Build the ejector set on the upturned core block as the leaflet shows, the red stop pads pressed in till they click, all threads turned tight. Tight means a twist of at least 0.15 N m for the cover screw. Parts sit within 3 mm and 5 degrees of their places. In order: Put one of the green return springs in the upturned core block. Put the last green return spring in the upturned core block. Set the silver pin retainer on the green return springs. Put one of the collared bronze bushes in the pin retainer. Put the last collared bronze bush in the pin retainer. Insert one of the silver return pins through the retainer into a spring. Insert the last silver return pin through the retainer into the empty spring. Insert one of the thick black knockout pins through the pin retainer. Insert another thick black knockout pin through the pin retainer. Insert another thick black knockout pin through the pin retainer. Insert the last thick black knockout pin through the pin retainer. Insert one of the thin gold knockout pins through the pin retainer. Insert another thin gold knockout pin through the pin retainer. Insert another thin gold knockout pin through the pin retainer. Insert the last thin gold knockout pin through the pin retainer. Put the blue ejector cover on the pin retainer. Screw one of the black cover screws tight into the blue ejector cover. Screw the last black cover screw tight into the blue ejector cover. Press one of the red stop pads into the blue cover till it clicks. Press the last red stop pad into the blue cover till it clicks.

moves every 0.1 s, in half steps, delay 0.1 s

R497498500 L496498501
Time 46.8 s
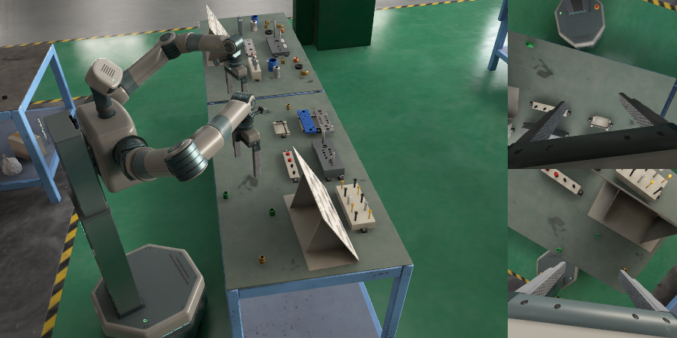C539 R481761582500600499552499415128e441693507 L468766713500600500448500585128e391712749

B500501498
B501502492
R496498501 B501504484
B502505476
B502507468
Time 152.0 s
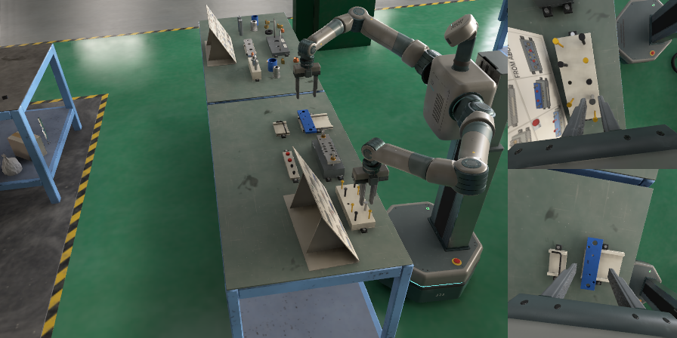C539 R552798766500600500599500514076e619718816 L597817585500600500599500513028e661738530

hold
hold
hold
L501486502
L501464502
L503436503
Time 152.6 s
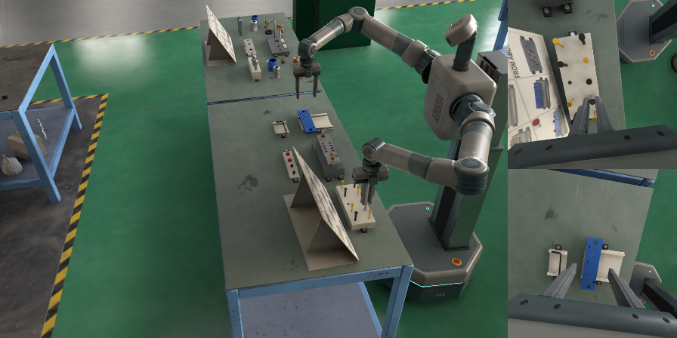C539 R552798766500600500599500514076e619718816 L597816585500600500599500513014e661738530

L502412506
L496392522
L487376549e461442529
L476372579e436426548
L467378608
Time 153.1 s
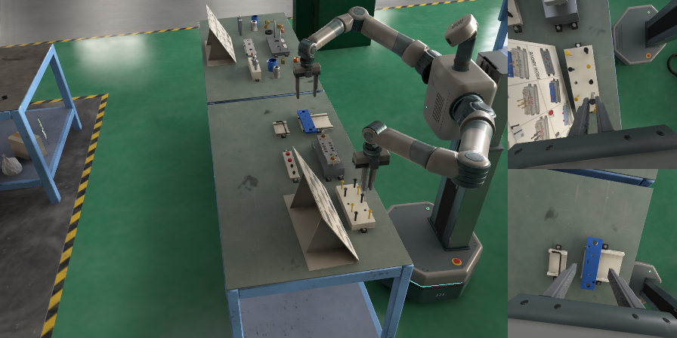C539 R552798765500600500599500514076e619718816 L596797589500600501599500513014e660732531

L462394629
L456412644
L456432653e391436606
L454446660e392442616
L452464664e394452625
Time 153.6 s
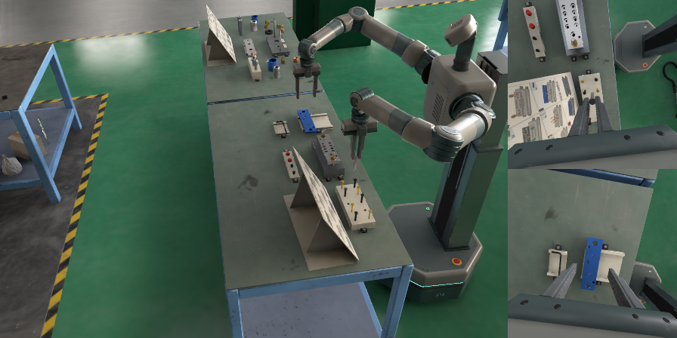C539 R552798766500600500599500514076e619718816 L587779616501600500599499513014e642717547

L451480665e398466632
L451500665e402482634
L452522661e409498633
L459546642e420514621
L467568614
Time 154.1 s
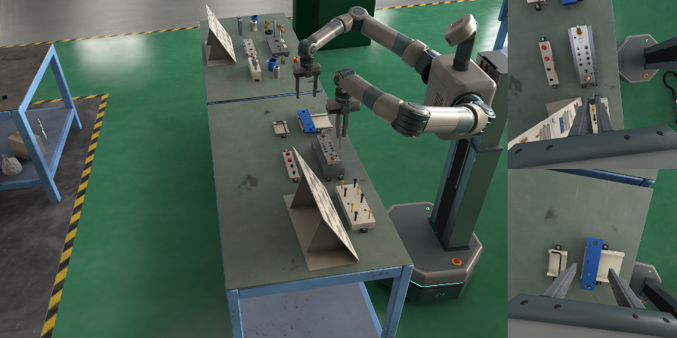C539 R552798766500600500599500514076e619718816 L577777648501600500599499513014e621710573

L476580579
L485580547
L494568521
L498550507
L501530502
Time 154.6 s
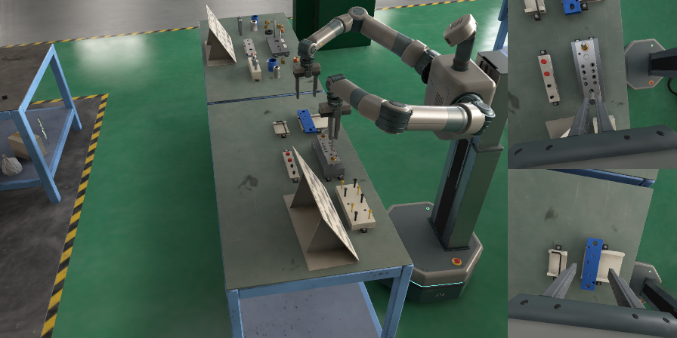C539 R552798766500600500599500514076e619718816 L572792662501600500599500513014e611716587

L503514500
hold
hold
hold
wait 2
L502498496
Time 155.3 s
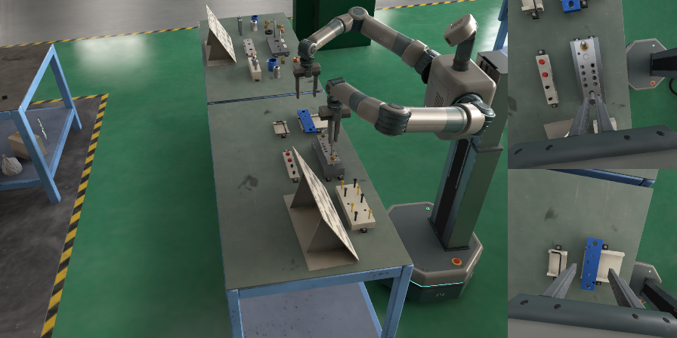C539 R552798766500600500599500514076e619718817 L572795662500600500599500513014e611719587

L503498495
hold
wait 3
L500504500
L497508500
L499516498
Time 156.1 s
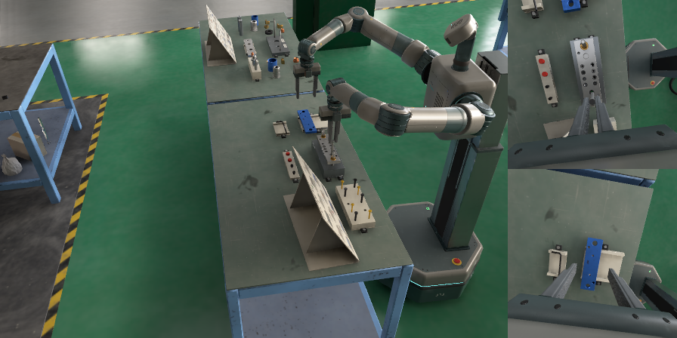C539 R552798766500600500599500514076e619718816 L572795662500600500599500513014e611719586

L499522498
L502530499
L502538499
L504548499
L504558499
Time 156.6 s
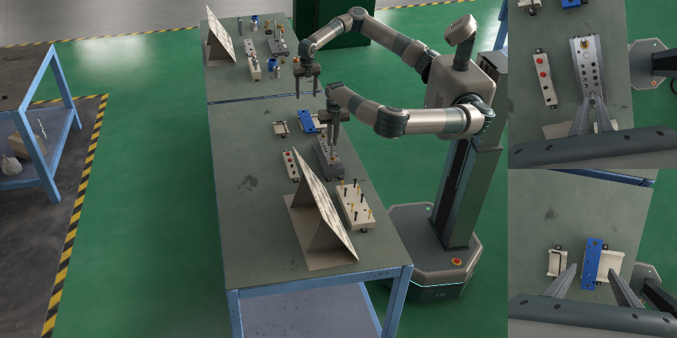C539 R552798766500600500599500514076e619718816 L572800662500600500599500513014e610722587

L503560497e490534504
L504556499e491530505
L502544499
L504530499
hold
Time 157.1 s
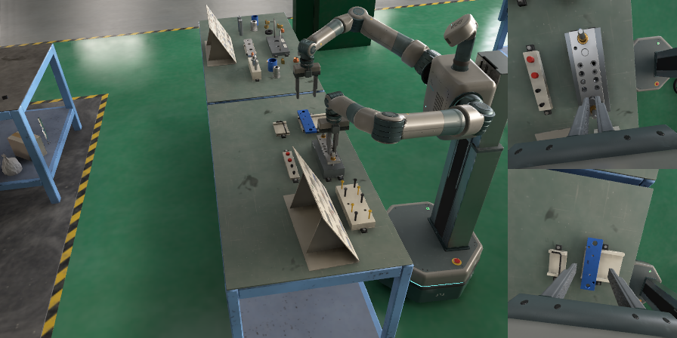C539 R552798766500600500599500514076e619718816 L572811662500600500599500513014e608727587

L503506497
hold
hold
hold
L503478497500500500511
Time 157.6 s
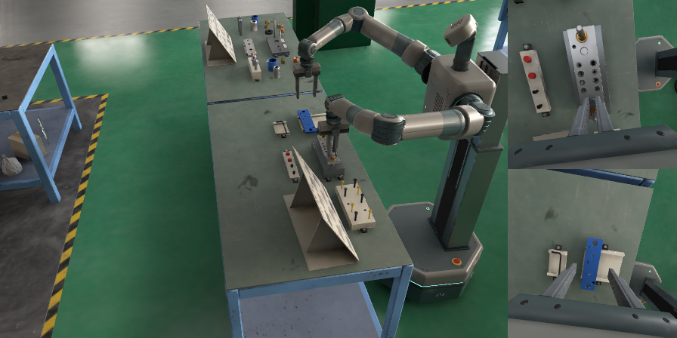C539 R552798766500600500599500514076e619718816 L572814662500600500599500513014e608729587

L505456496
L509420486
L516396473
L528386444
L541392416e555444426
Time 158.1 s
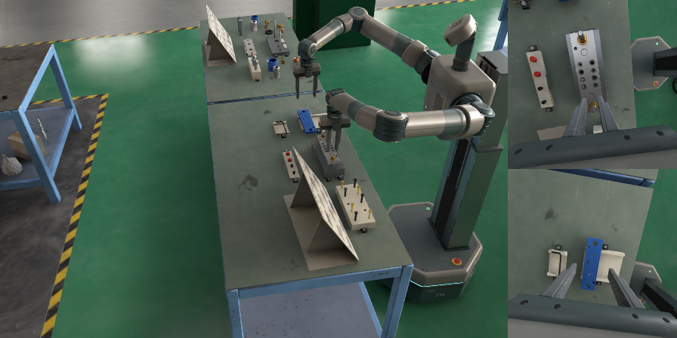C539 R552798766500600500599500514076e619718816 L573804661500600500599500513025e610724585

L554420389e569460403
L564452372e577480390
L569494366e582510381
L568530369e580530385
L560566384e568550401
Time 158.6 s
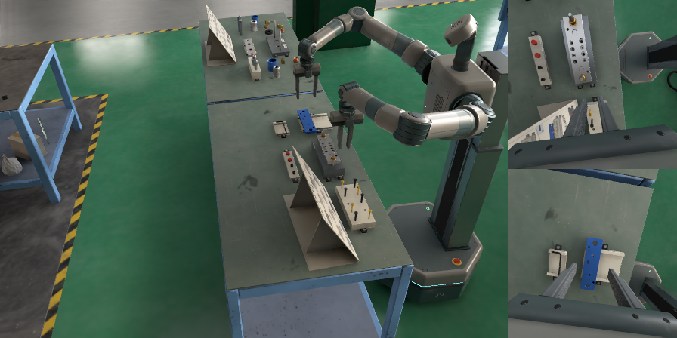C539 R552798766500600500599500514076e619718816 L582789640499600501599501513025e624716565

L550590403e555558420
L536600432
L524598455
L514586477
L509572489
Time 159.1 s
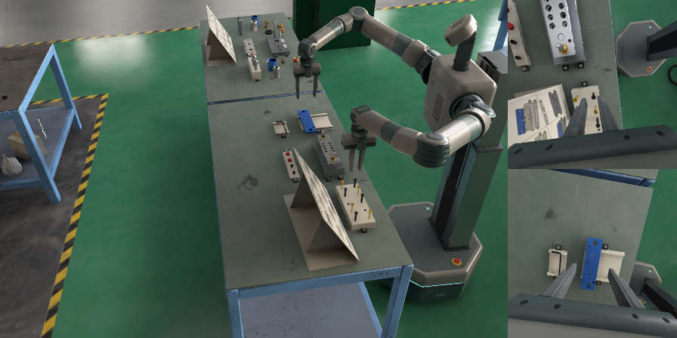C539 R552798766500600500599500514076e619718816 L592806622500600501599500513025e635727549

L506552495
L503534497
hold
hold
L501502502
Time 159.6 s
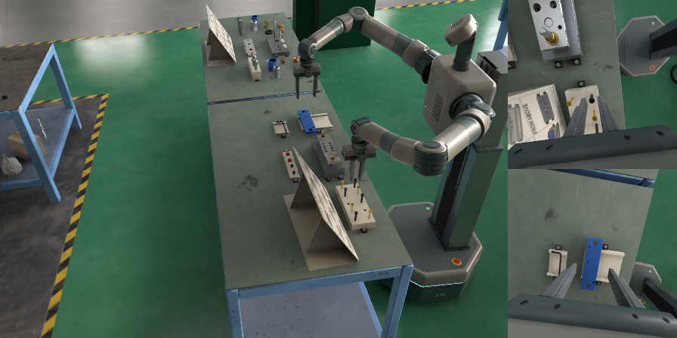C539 R552798766500600500599500514076e619718816 L592817620500600500599500513025e635733548

hold
hold
L503498500
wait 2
L503498500
hold
L501498502
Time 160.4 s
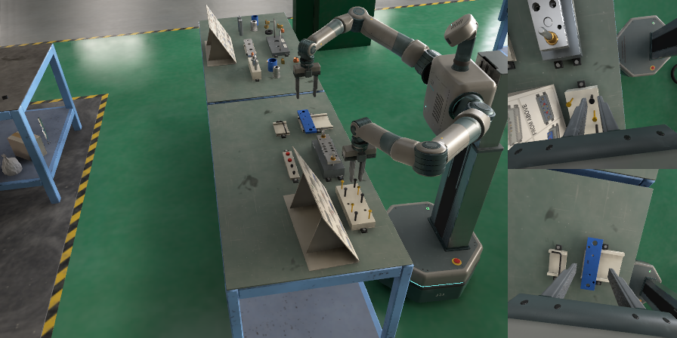C539 R552798766500600500599500514076e619718816 L592817621500600500599500513025e635733548

hold
hold
L503498500
hold
L503498500500502500474
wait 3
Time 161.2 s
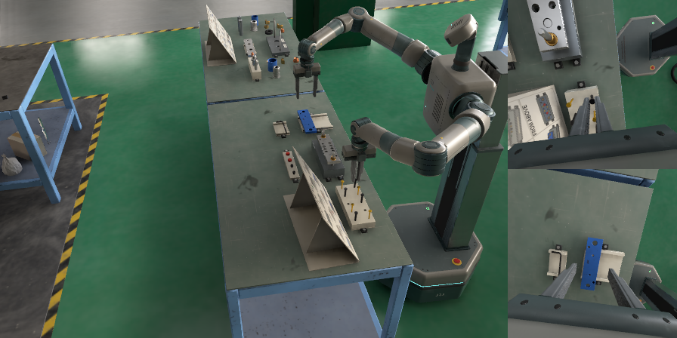C539 R552798766500600500599500514076e619718816 L592817621500600500599500512012e634733548

L503488500
L503468500
L503444500e504468505
L501422502e507456505
L498404515
L492388536
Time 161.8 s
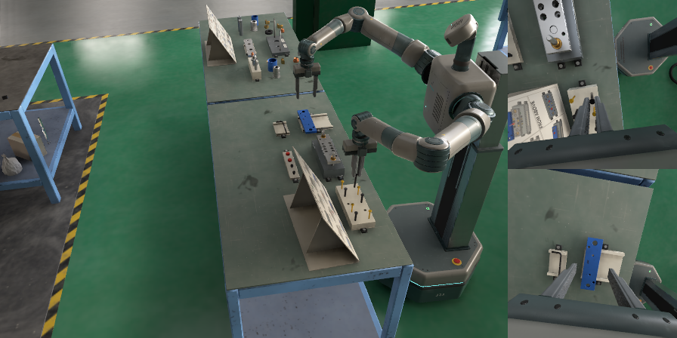C539 R552798766500600500599500514076e619718816 L592808621500600500599500512012e635729548

L483388565
L474398597e443436584
L465420624e426442607
L461442641e419452624
L460464649e417468633
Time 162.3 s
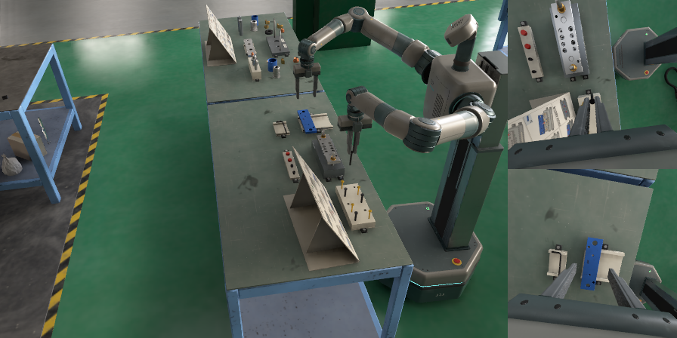C539 R552798766500600500599500514076e619718816 L587789637501600500599499512012e628717560

L459480653e421480638
L459494650
L460506646
L464516635
L468524618
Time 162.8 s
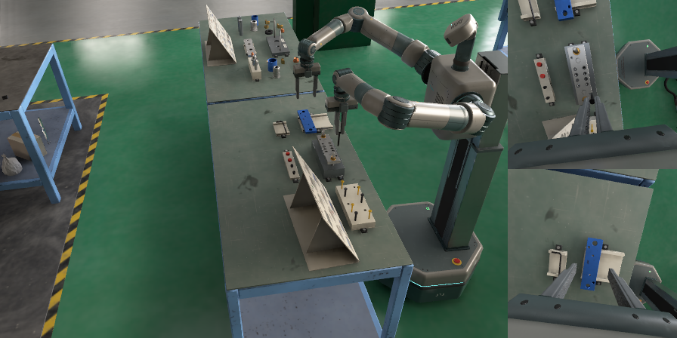C539 R552798766500600500599500514076e619718816 L579786667501600500599499512012e613712587

L474530595
L481534570
L489534545
L496528522
L499520508
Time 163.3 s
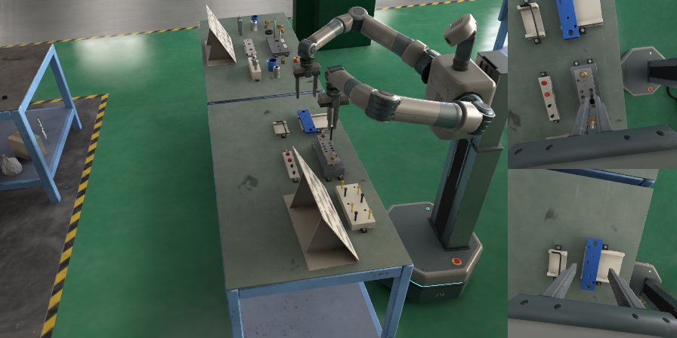C539 R552798766500600500599500514076e619718816 L574792684501600500599499512012e606716605

hold
hold
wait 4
L502498496
hold
hold
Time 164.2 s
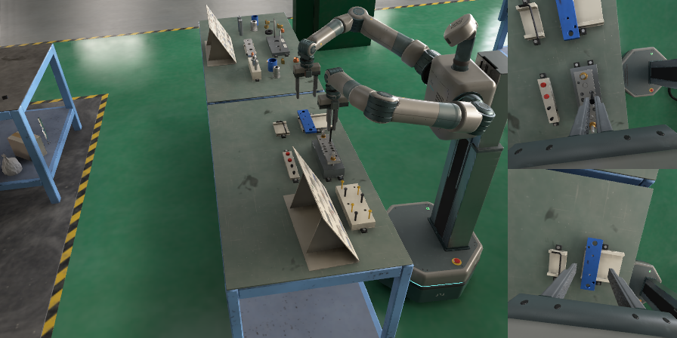C539 R552798766500600500599500514076e619718816 L573795685500600500599500512012e605718606

L500504497
L500508497
L500516497
L500522497
L503530497e495514504
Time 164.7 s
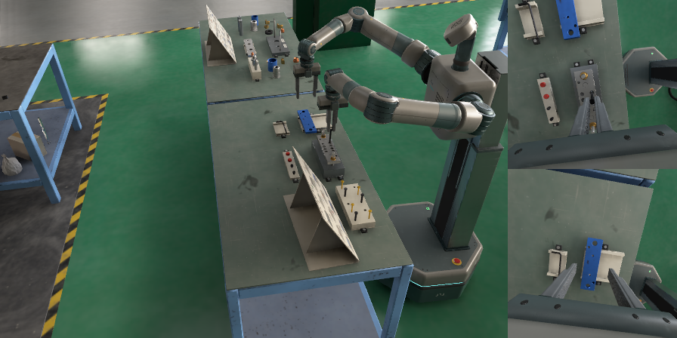C539 R552798766500600500599500514076e619718816 L573796684500600500599500512012e605718606

L503538497
L502548499
L502556499
L502560499
L502556499
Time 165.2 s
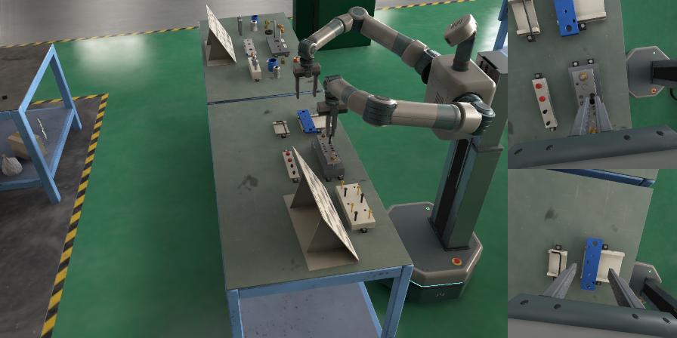C539 R552798766500600500599500514076e619718816 L573804684500600500599500512012e604722606

L502544499
L502532499
hold
hold
hold
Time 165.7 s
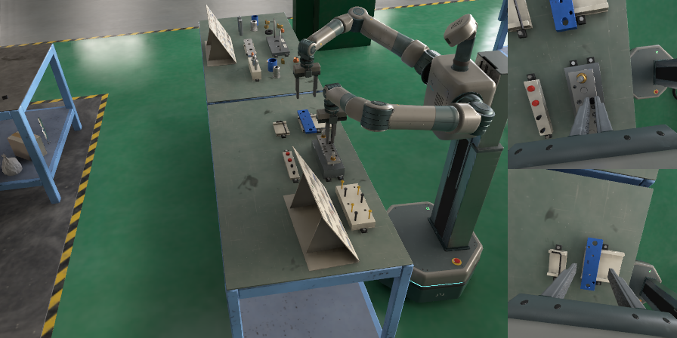C539 R552798766500600500599500514076e619718816 L573813684500600500599500512012e602728606

hold
L503482492500498500514
L503462482
L506442452
L510432420
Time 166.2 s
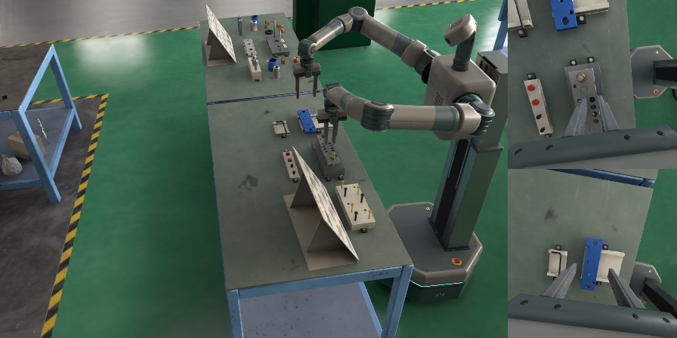C539 R552798766500600500599500514076e619718816 L573811684500600500599500513026e603727605

L513428385e541460398
L516430361e552462380
L516434345e562468371
L518442338e570480367
L517454334e575490370
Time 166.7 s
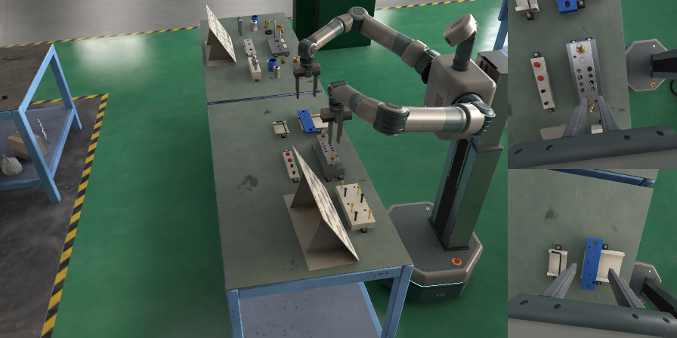C539 R552798766500600500599500514076e619718816 L575798662500600500599500513026e611719585

L518466330
L517484328
L518504330
L516534340
L517562355e570548413
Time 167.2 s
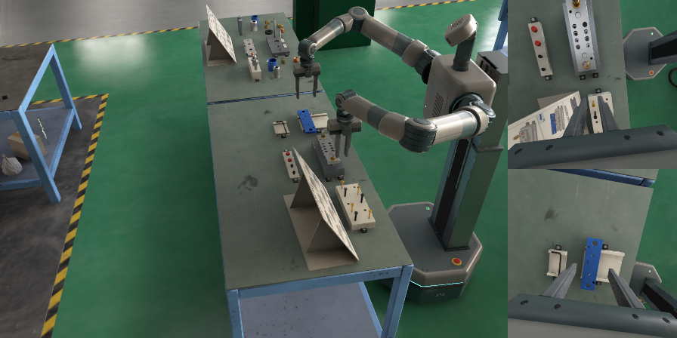C539 R552798766500600500599500514076e619718816 L578792629500600501599500513026e628719559

L513588390e548550439
L509598425
L507594459498500501500
L504582480
L503560492
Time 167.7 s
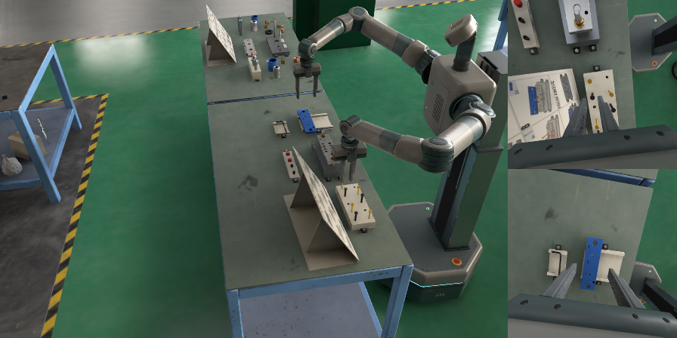C539 R552798766500600500599500514076e619718816 L580808607501600501599499513026e638729546

L503540497
L503520500
hold
hold
hold
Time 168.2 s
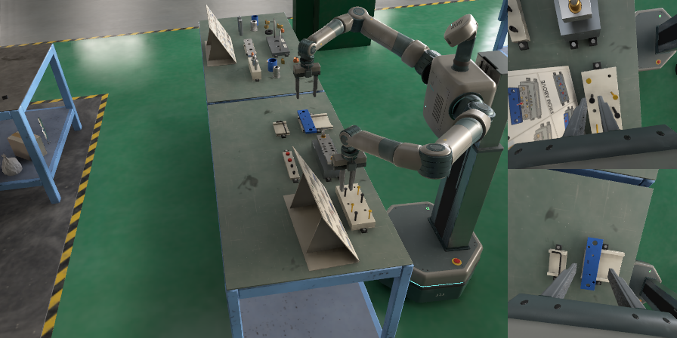C539 R552798766500600500599500514076e619718816 L580817606500600500599500513026e638733545

hold
hold
hold
L501498502
hold
hold
L501498502500500500474
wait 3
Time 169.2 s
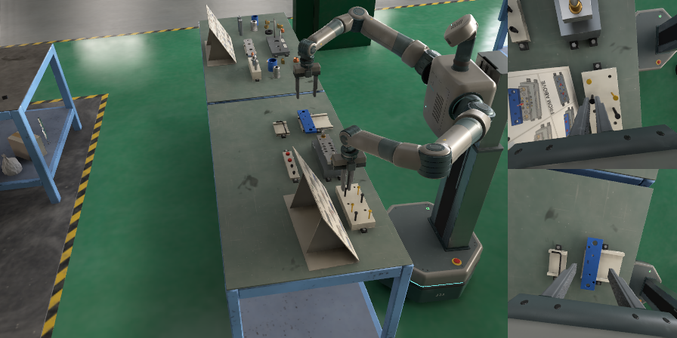C539 R552798766500600500599500514076e619718816 L580817607500600500599500513012e637733546

L503486500
L503464500
L501436502
L501412504
L498392523e493446519
L492376552e476432540
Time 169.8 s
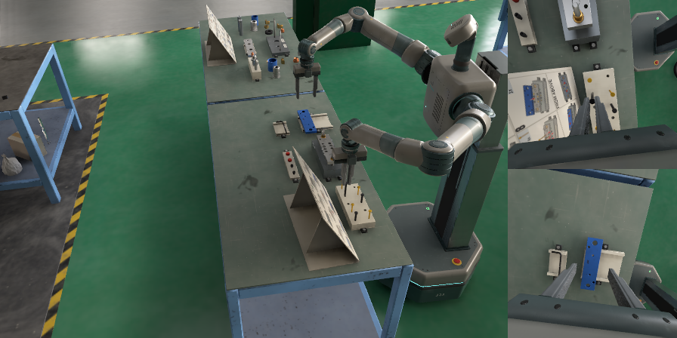C539 R552798766500600500599500514076e619718816 L580807607500600500599500513012e638730546

L486374587
L481386618
L476406640
L474428656e420446621
L472448665
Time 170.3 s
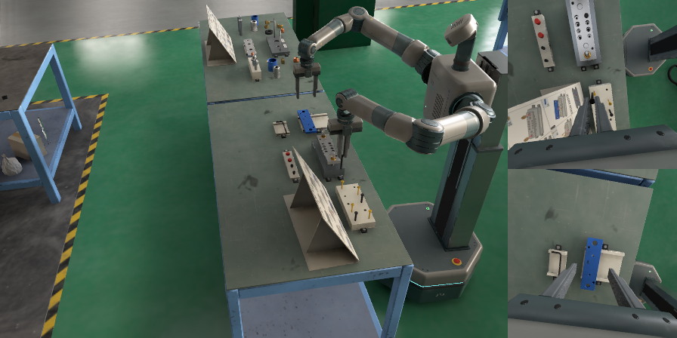C539 R552798766500600500599500514076e619718816 L576785627500600500599500513012e630717558

L470466670
L470486670
L472504668e429494647
L474526656
L477544635
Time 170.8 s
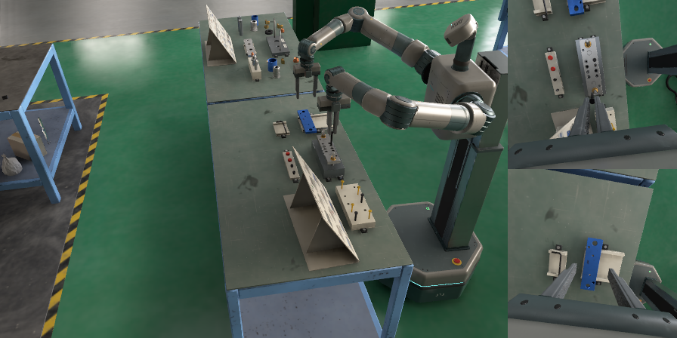C539 R552798766500600500599500514076e619718816 L569781661501600499599499513012e614710585

L482558601
L490566565
L495560534
L499548514
L501530504
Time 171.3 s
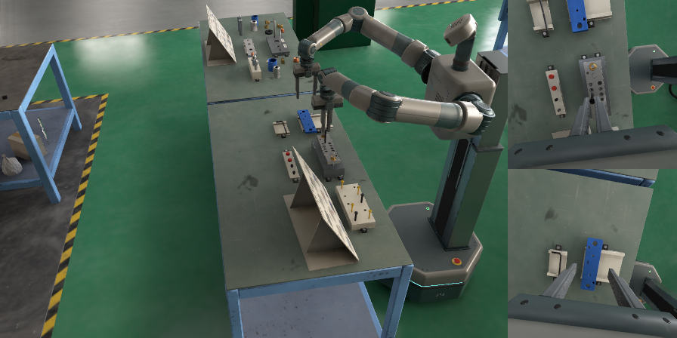C539 R552798766500600500599500514076e619718816 L566792678500600500599500513012e606715603

hold
hold
hold
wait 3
L502498496
hold
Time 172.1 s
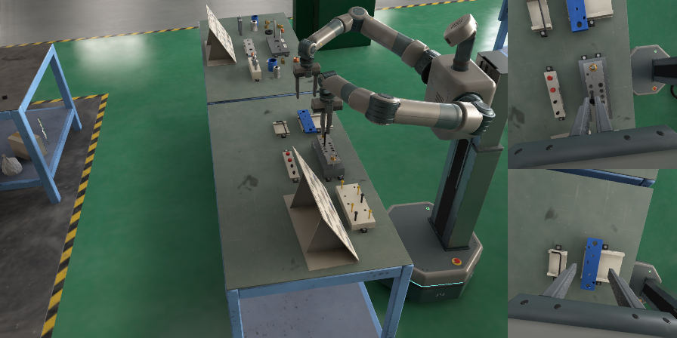C539 R552798766500600500599500514076e619718816 L566795678500600500599500513012e605718603

hold
L502502496
L500506497
L500514497
L500520500
L502530499
L503538500
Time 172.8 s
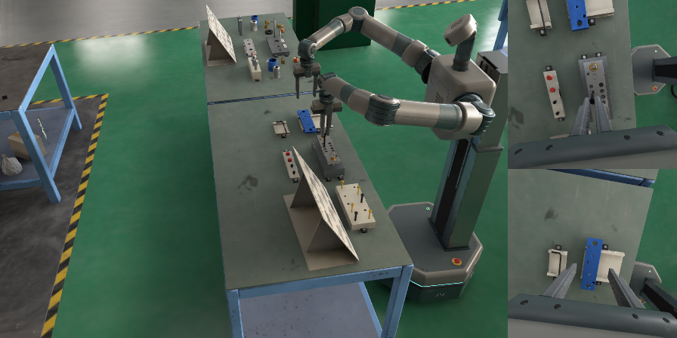C539 R552798766500600500599500514076e619718816 L566797678500600500599500513012e605719603

L504550499
L503556497
L503558497
L503554497
L503544497e492526507
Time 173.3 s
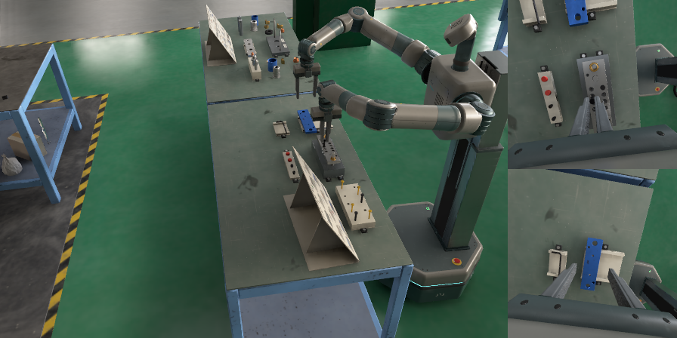C539 R552798766500600500599500514076e619718816 L566807678500600500599500513012e604725603

L503532497e495514507
L503518497e497506508
Le497508505
hold
hold
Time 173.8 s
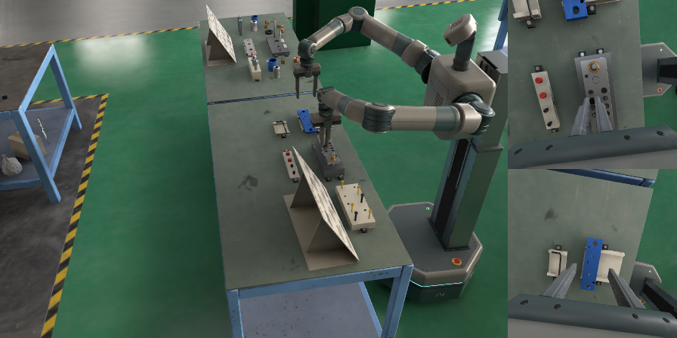C539 R552798766500600500599500514076e619718816 L566813678500600500599500513012e603727603

hold
L503482492500500500514
L507464483
L517446459
L527438431
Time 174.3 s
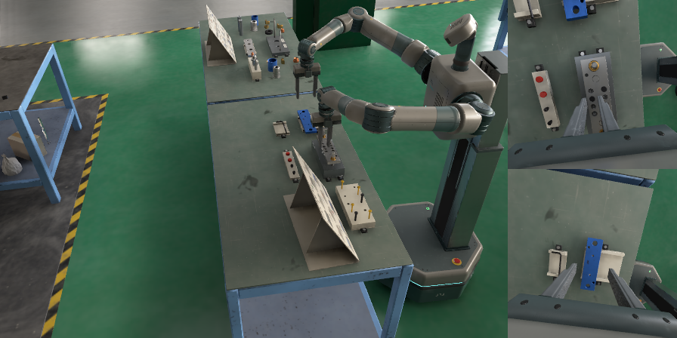C539 R552798766500600500599500514076e619718816 L566812677500600500599500513026e603727602

L538434398
L548434376
L553438360e567466373
L557444352e577470369
L558452348
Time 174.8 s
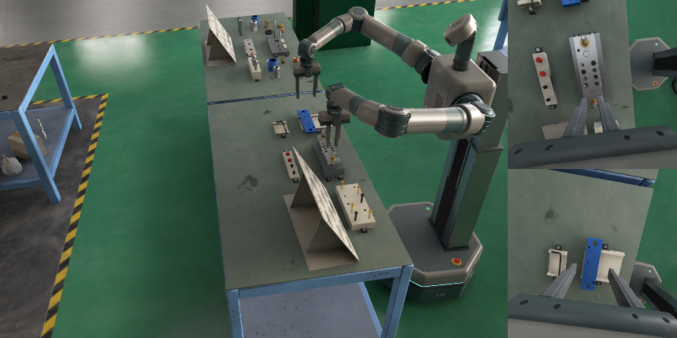C539 R552798766500600500599500514076e619718816 L573799658499600501599501513026e612719583

L559460345
L560470344
L559480342e601510382
L559498342e605522387
L559518345e606536394
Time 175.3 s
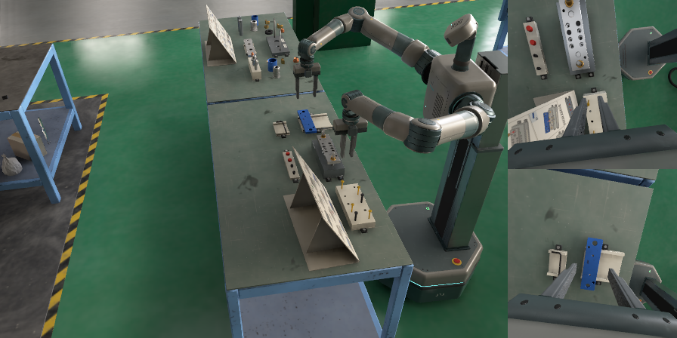C539 R552798766500600500599500514076e619718816 L584792628499600501599501513026e631717557

L555546359e598548406
L548570376
L536588407
L524594436
L515588466
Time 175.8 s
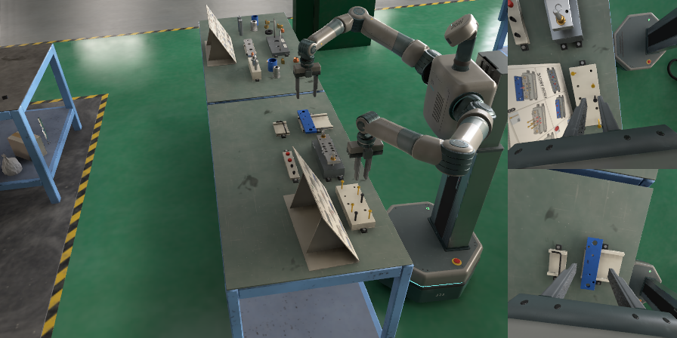C539 R552798766500600500599500514076e619718816 L594801601500600501599500513026e651726538

L510576484
L506556495
L503538497
hold
hold
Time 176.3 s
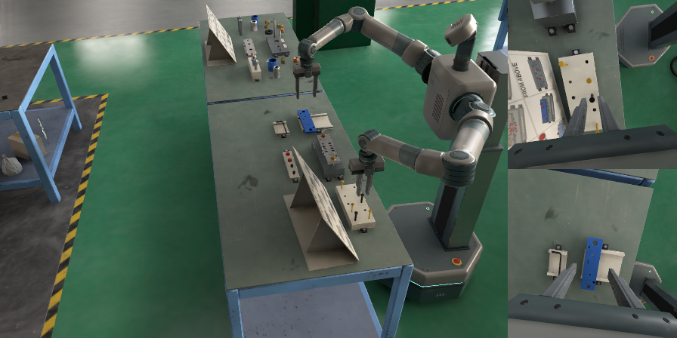C539 R552798766500600500599500514076e619718816 L595816596500600500599500513026e653734535

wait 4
L503498503
hold
L501498504
hold
hold
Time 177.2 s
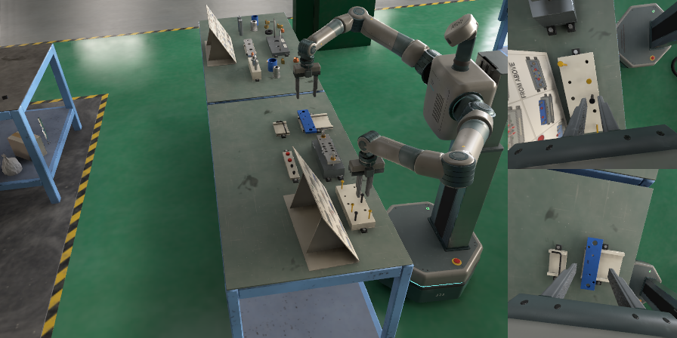C539 R552798766500600500599500514076e619718816 L595817597500600500599500513026e653734535

hold
L503498500500500500474
hold
hold
hold
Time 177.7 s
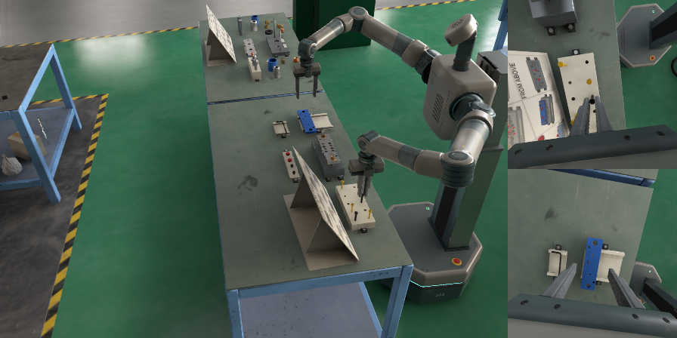C539 R552798766500600500599500514076e619718816 L595817597500600500599500513012e652734535

L503496500
L503478500e498486504
L503456500e501476504
L503432503
L499416508
L495400528
L486390554
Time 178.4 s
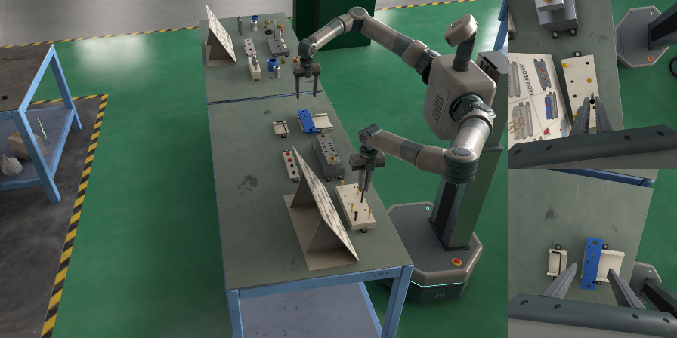C539 R552798766500600500599500514076e619718816 L595808597500600500599500513012e653730535

L479396588e437434558
L472412617e415432579
L467434638e403436596
L465452648e399448607
L463468652e399460615
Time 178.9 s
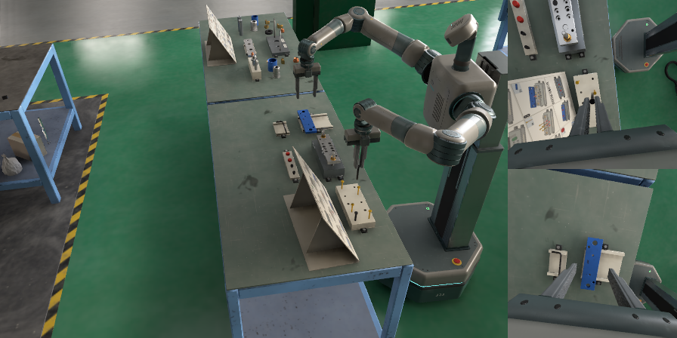C539 R552798766500600500599500514076e619718816 L591790614500600500599500513012e642718546

L463480655e401470621
L461492656e406478627
L463500655
L463508652
L465514645
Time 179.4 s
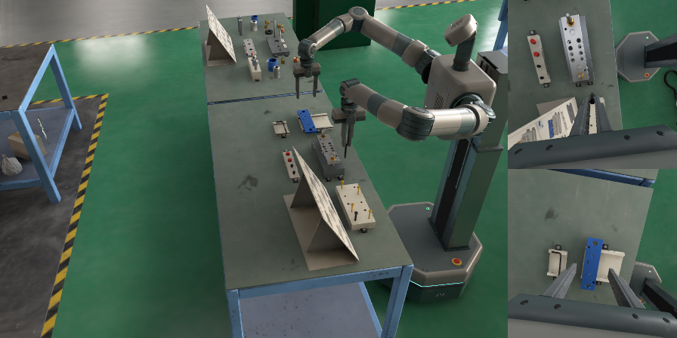C539 R552798766500600500599500514076e619718816 L582786645501600499599499513012e623711571

L469520628
L473526609
L482530582
L488532559
L492530533e482514537
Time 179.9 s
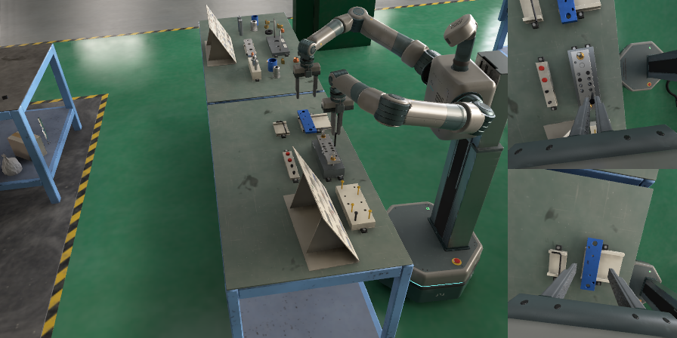C539 R552798766500600500599500514076e619718816 L576790670501600500599499513012e610713593

L498524515e489510521
hold
L503506500
hold
hold
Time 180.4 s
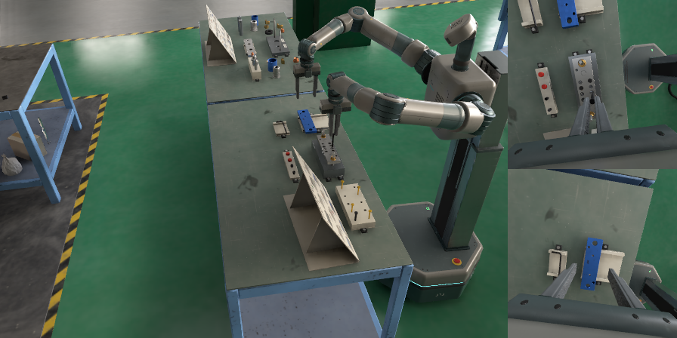C539 R552798766500600500599500514076e619718816 L575795675500600500599500513012e608714597

hold
hold
hold
L503498495
hold
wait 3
